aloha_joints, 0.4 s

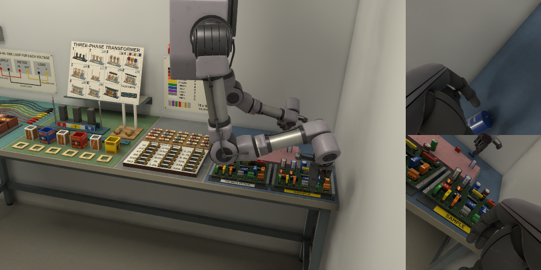R joints 4 -3 105 32 -96 -67, 421 -158 112, 0 -1 -100, 28 96 -1, 34, tips 15 22 125, 23 72 125, 5 72 125, -11 40 66, -27 38 59. L joints 14 10 57 -30 -71 75, 450 475 13, -20 6 -98, -31 -95 1, 23, tips 15 -20 124, 23 -73 125, 5 -44 74, -11 -40 66, -27 -38 59. Torso joints 608. Base. Camera 6 -1340 844, 2 91 -42, 100 0 3
[0.250, 0.182, 0.995, -0.519, -1.234, 1.312, 0.24, 0.015, -0.020, 0.124, 0.023, -0.073, 0.125, 0.005, -0.044, 0.074, -0.011, -0.040, 0.066, -0.027, -0.038, 0.059, 0.066, -0.049, 1.827, 0.558, -1.674, -1.166, 0.36, 0.015, 0.022, 0.125, 0.023, 0.072, 0.125, 0.005, 0.072, 0.125, -0.011, 0.040, 0.066, -0.027, 0.038, 0.059, 0.608, 0.000, 0.000, 0.000]

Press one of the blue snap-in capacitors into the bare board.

[0.258, 0.181, 0.949, -0.527, -1.197, 1.325, 0.25, 0.015, -0.020, 0.124, 0.023, -0.073, 0.125, 0.005, -0.043, 0.074, -0.011, -0.040, 0.066, -0.027, -0.038, 0.059, 0.066, -0.049, 1.827, 0.558, -1.675, -1.165, 0.36, 0.015, 0.022, 0.125, 0.023, 0.072, 0.125, 0.005, 0.072, 0.125, -0.012, 0.040, 0.066, -0.027, 0.038, 0.059, 0.608, 0.000, 0.000, 0.000]
